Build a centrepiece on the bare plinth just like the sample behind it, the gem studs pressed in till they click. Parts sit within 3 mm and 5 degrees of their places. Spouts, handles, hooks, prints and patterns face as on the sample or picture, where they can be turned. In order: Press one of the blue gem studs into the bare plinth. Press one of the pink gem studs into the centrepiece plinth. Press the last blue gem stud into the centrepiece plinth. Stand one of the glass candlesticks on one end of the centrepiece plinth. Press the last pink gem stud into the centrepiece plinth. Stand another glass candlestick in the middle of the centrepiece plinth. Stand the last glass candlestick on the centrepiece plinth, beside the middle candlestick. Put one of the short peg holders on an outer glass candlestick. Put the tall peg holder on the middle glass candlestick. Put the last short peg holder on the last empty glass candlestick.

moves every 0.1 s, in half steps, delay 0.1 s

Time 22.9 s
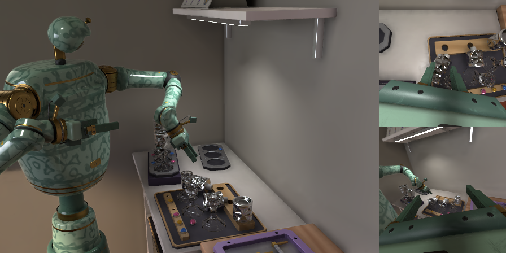C517 R439582525575509566566489426110e338617497 L501654631554584494489501401036e478586703

L465480390499526502500
L465480390499526502500
L464480392499526502500
L464482392499524502500
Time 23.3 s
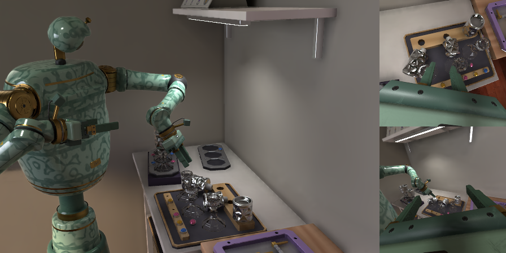C517 R439582525575509566566489426110e338617497 L493650608551585485471501404036e485587684

L465492394497524501500e510498410
L467508401498522499500
L470534415498520499500
L476554434499516502500
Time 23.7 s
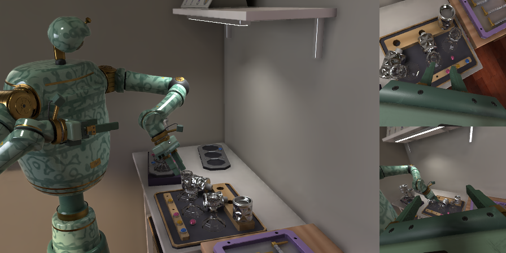C517 R439582525575509566566489426110e338617497 L487652587548585477456500410036e485589666

L485570459499510502500
L493576478498506499500
L496580492
L498578499
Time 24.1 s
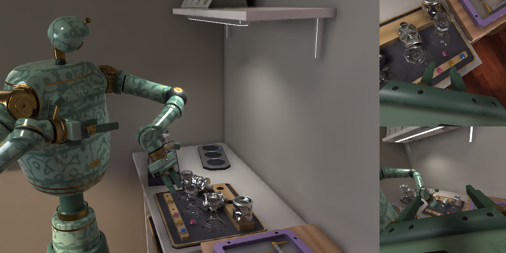C517 R439582525575509566566489426110e338617497 L485667581546585475452500412036e483599660

L499574504
L499566504
L501552503
L501536503
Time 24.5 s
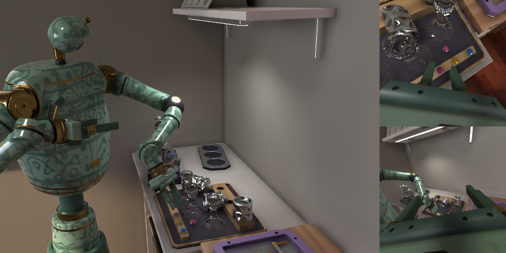C517 R439582525575509566566489426110e338617497 L485681581547585474452500412036e479606659

L499518502
hold
hold
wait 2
L499510502
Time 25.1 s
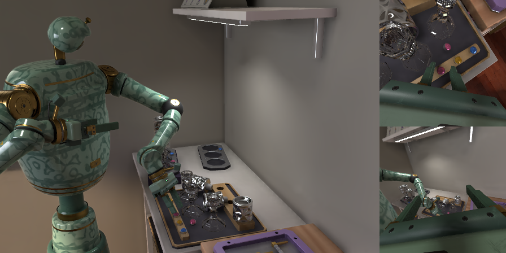C517 R439582525575509566566489426110e338617497 L485683581547585474452500412036e479608658

L497522503500502500500
L497526503
L497522501
L500512500
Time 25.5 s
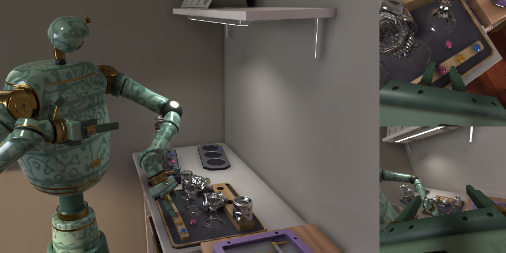C517 R439582525575509566566489426110e338617497 L484688581546585474451500413036e478610658

hold
hold
L497500501500500500464
hold
L500500500
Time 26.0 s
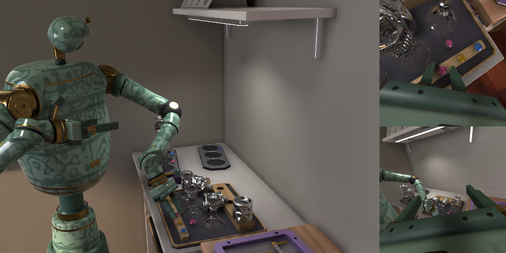C517 R439582525575509566566489426110e338617497 L484689581546585474451500413021e477611658

hold
hold
hold
L500480500
L500456500
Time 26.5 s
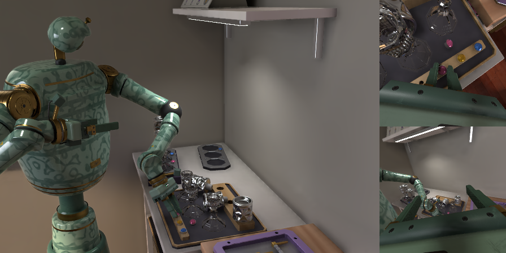C517 R439582525575509566566489426110e338617497 L484687581546585474451500413021e478610658

L501428503
L502408507500498500500
L505398521500494500500
L511400540500488500500
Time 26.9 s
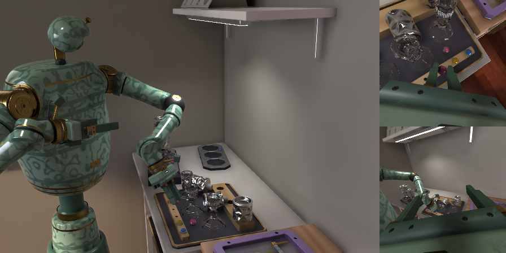C517 R439582525575509566566489426110e338617497 L485670583547585474452500412021e482601662

L517418565502480501500e519442549
L523436586502474501500
L525460602502468501500
L527480611502466501500
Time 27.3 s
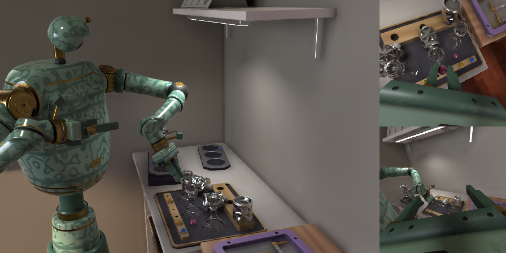C517 R439582525575509566566489426110e338617497 L489656599550585482468499405021e485591675

L530490614503466499500
L529494616501464498500
L527496616500464500500
L525496615502464501500
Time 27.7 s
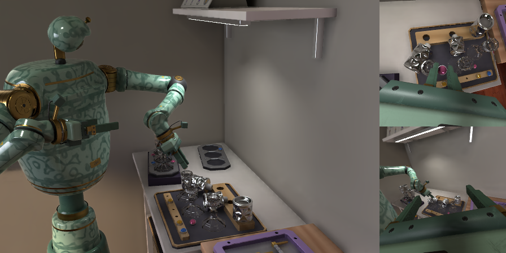C517 R439582525575509566566489426110e338617497 L494655623553585495491499400021e482588693

L526496617502464501500
L525496615502466501500
L525498615502466501500
L523498614503466499500
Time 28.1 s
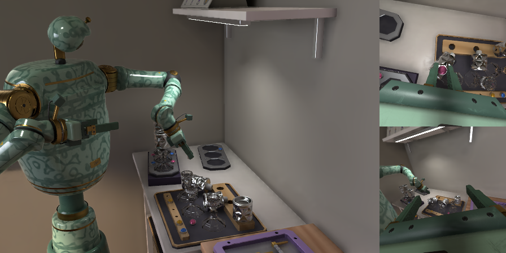C517 R439582525575509566566489426110e338617497 L500654646552585508516500401021e474585711

L523502614501466498500
L523504614500468500500
L523506614500470500500
L524506612500470500500
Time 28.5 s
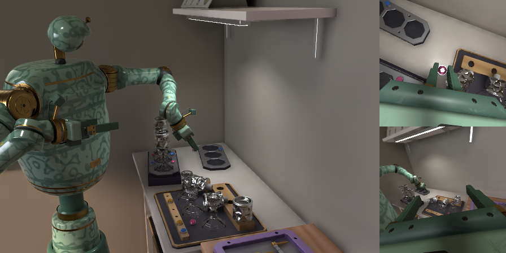C517 R439582525575509566566489426110e338617497 L504655667549585518536500407021e466583722

L522510612503470499500
L520512611503470499500
L518514610500472500500
L518516610500474500500
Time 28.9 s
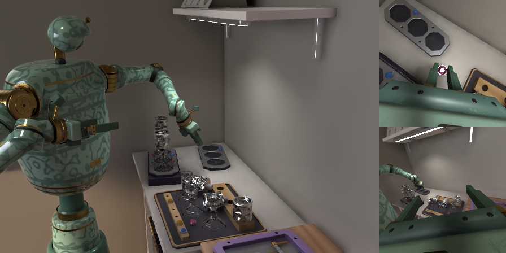C517 R439582525575509566566489426110e338617497 L509657690545585529555500416021e455581732

L516522610500476500500
L515524609500476500500
L511528608500480500500
L507532606501482498500
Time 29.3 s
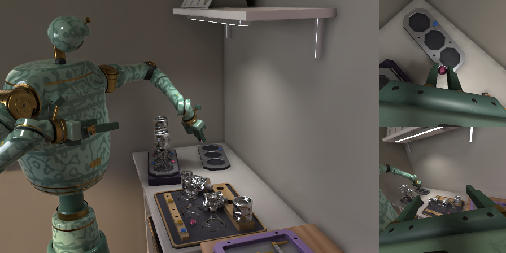C517 R439582525575509566566489426110e338617497 L512663716538585536570500428021e446578738

L501536606503486499500
L498540603502490501500
L493546599500492500500
L491550592
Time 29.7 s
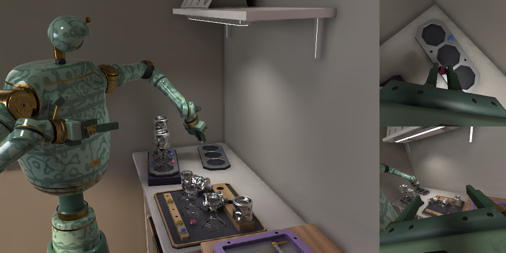C517 R439582525575509566566489426110e338617497 L512671738534585540576500434021e443578740

L491554567
L494554540
L497544516
L499532504
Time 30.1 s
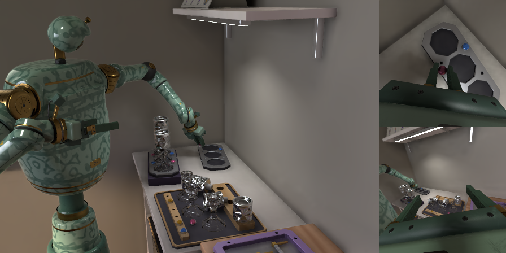C517 R439582525575509566566489426110e338617497 L511682748535585540576500435021e446581738

L499516497
hold
hold
hold
hold
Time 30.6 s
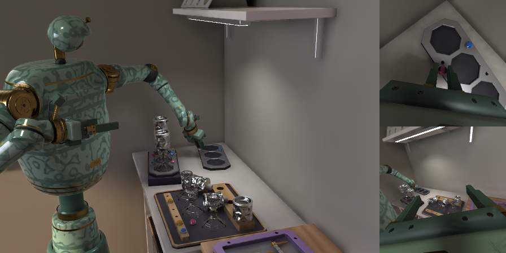C517 R439582525575509566566489426110e338617497 L511684748535585540576500435021e448582737

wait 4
L509502512
L515508522
L517512523
L513514517
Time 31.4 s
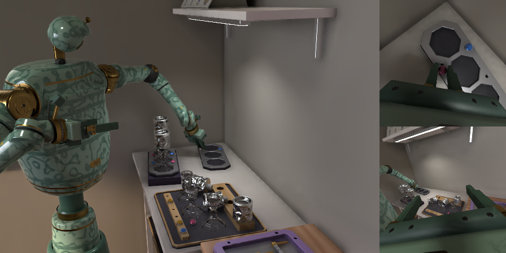C517 R439582525575509566566489426110e338617497 L513686750535585540576500435021e449583736

L507514509
L501516503
L500516500
L499516502
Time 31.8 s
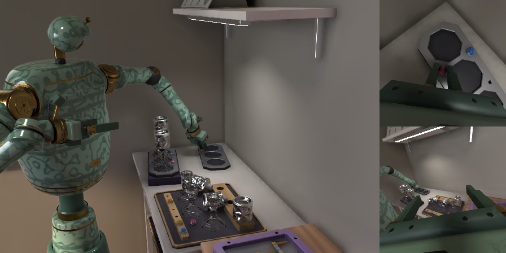C517 R439582525575509566566489426110e338617497 L515688752535585540576500435021e451585735

L499522502
L501528503
L501528504
hold
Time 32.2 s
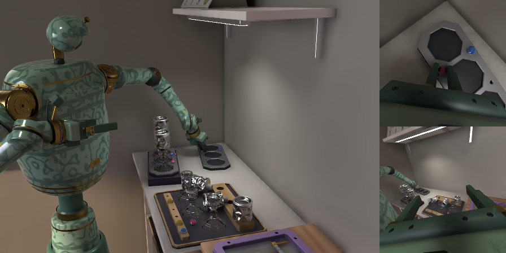C517 R438582524575509566566489426110e338617497 L515689752536584541576500435022e452586734

hold
hold
L501524503
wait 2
L501516503
L499508502
L499500502
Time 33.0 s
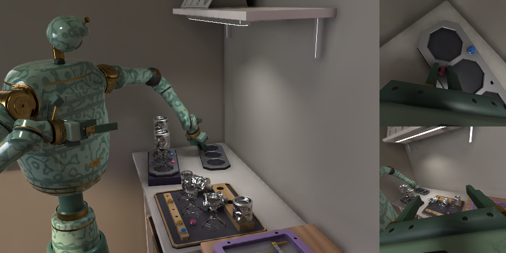C517 R438583524575509566566489426110e338617497 L515690752535584540576500435021e452586734

L497494501
hold
hold
L500496500
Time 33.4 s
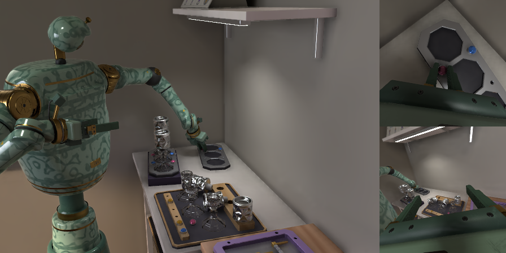C517 R439582525575509566566489426110e338617497 L514689752534585540576500435021e451585734

hold
L500496500
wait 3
L500500500
L500504500501498498512
hold
L498500499500500500500
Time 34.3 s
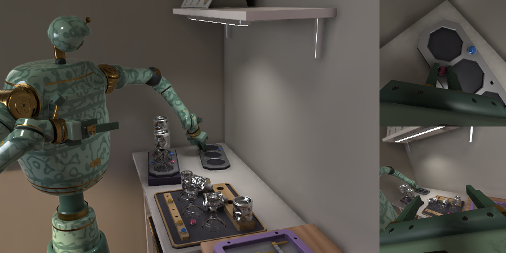C517 R439582525575509566566489426110e338617497 L514690752535585540576500435021e452586734

hold
hold
hold
hold
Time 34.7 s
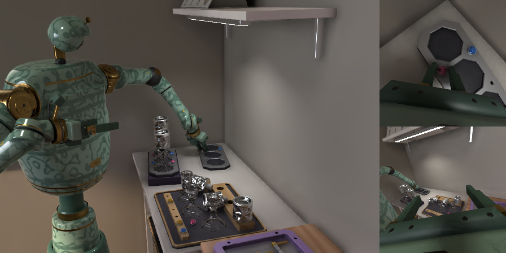C517 R439582525575509566566489426110e338617497 L514690752535585540576500435033e451585734

hold
L500480500
L501454498
L500424494
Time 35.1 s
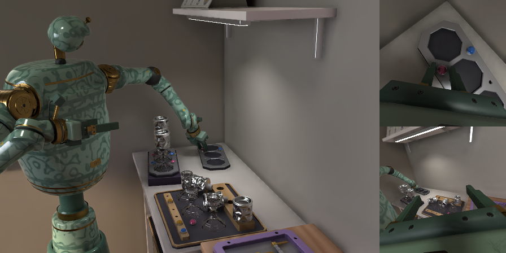C517 R439582525575509566566489426110e338617497 L514685752534585540576500435033e449583736

L499404485500504500500
L497400465500510500500
L495408443500516500500
L493426419499522502500
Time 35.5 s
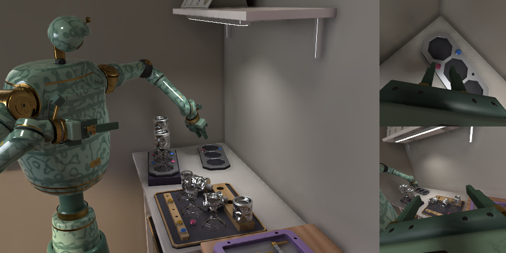C517 R439582525575509566566489426110e338617497 L514666745537585538572500430033e439575742

L492446402499528502500
L491468389499530502500e494502504
L490482384499532502500
L489486380499532502500
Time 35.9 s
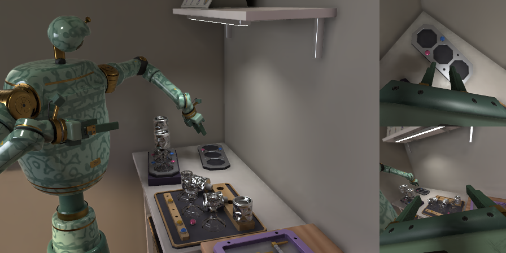C517 R439582525575509566566489426110e338617497 L512658723543585530556501417033e437574743

L489488382499532502500
L489488382499534502500
L489490382499534502500
L487488381499532502500
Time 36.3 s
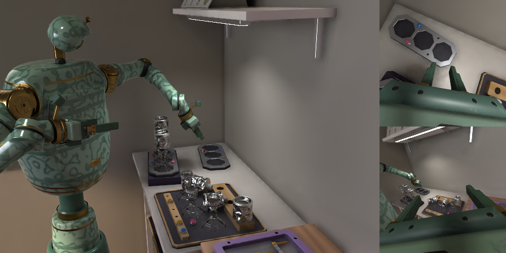C517 R439582525575509566566489426110e338617497 L509655699548586519534502406033e443576740

L486488383499532502500
L486488383499532502500
L488488383499532502503
L487488381499532502500
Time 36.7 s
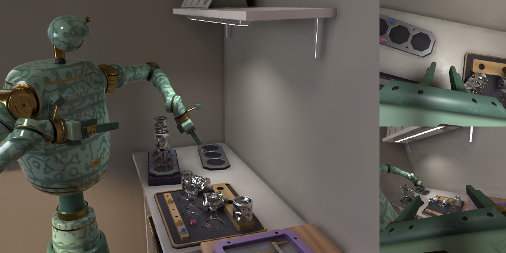C517 R439582525575509566566489426110e338617497 L507653674550586508512502401036e454581733

L487488381499532502500e560522451
L487488381499532502500e563516442
L486486383500532500500
L486486383500532500500
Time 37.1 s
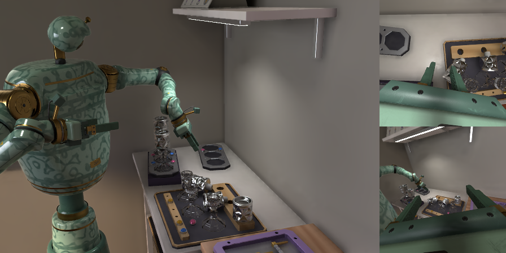C517 R439582525575509566566489426110e338617497 L504650649550587497489502401036e467585721

L486488383497532501500
L484490382497532501500
L484492384499534502500
L484498382499534502500
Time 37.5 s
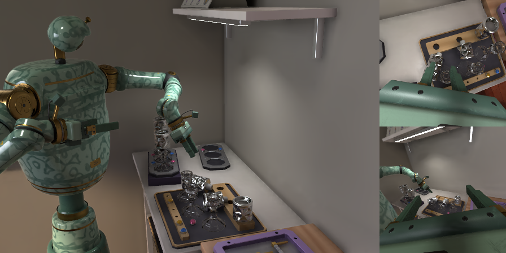C517 R439582525575509566566489426110e338617497 L501648628548587486469502405036e475588709

L484504382499532502500
L484512384499532502500e529512406
L484518384497532501500
L484528388497532501500
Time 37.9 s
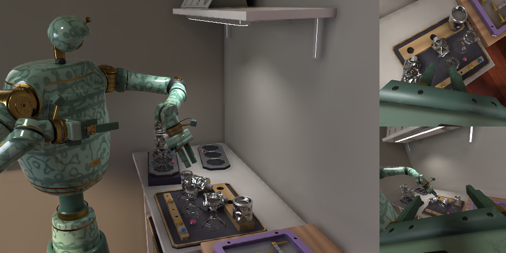C517 R439582525575509566566489426110e338617497 L498650600541588475446501416036e483591685

L484536390499532502500
L485544393499530502500
L484548395497528501500
L483554398497528501500
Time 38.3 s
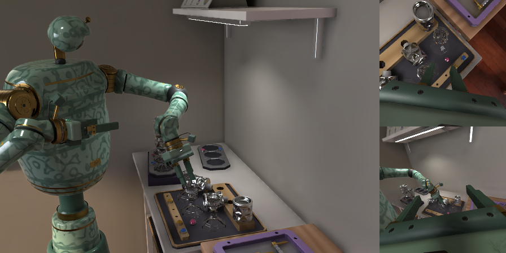C517 R439582525575509566566489426110e338617497 L494659578533588467429501430036e483598667

L485556399498528499500
L485560404498528499500
L487562411497526501500
L493566436497518501500
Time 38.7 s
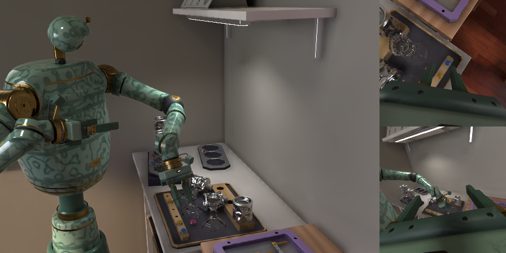C517 R439582525575509566566489426110e338617497 L491671557526588461416500445036e478605649

L496566464498510499500
L500554489
L500540500500502500500
L503522503
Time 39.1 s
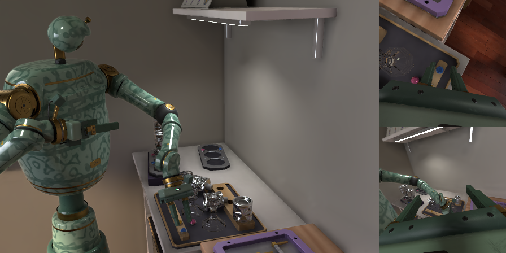C517 R439582525575509566566489426110e338617497 L491681552524588459414500449036e474609643

L501508503
hold
hold
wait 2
L499512504
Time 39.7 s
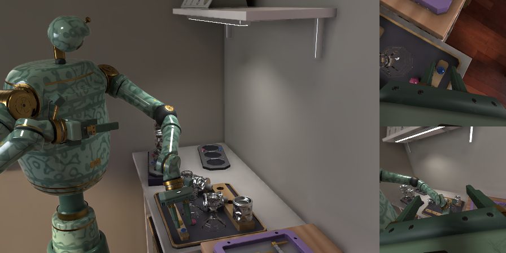C517 R439582525575509566566489426110e338617497 L491683552523588460414500449036e473611643

L501522504
L499528504500498500500
L499524502
L499514502
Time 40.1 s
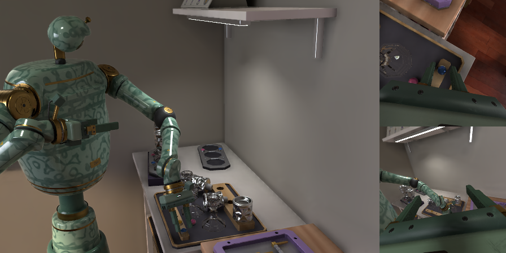C517 R439582525575509566566489426110e338617497 L491688553524589460414500449036e472613643

L500504500
hold
L498500499500500500464
hold
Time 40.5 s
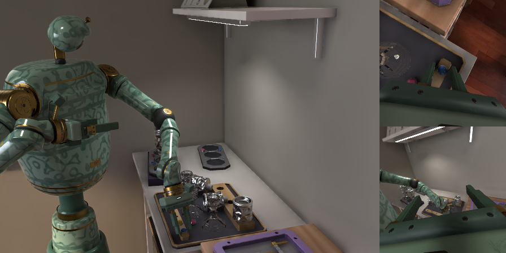C517 R439582525575509566566489426110e338617497 L491689553524588460414500449022e471614642

hold
L499498502
hold
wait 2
L500480500
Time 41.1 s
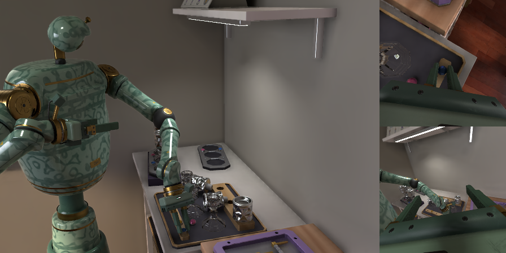C517 R439582525575509566566489426110e338617497 L491689553524588460414500449021e471614642

L501458504
L504432518500496500500
L508420539500490500500
L510420563500482500500
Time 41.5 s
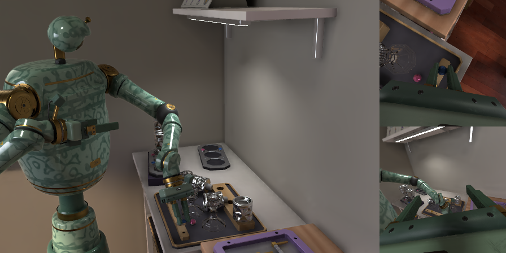C517 R439582525575509566566489426110e338617497 L492677557525588460416500446021e476608648

L512428581500476500500
L512434591500474500500
L514438594502474501500
L514442598502474501500
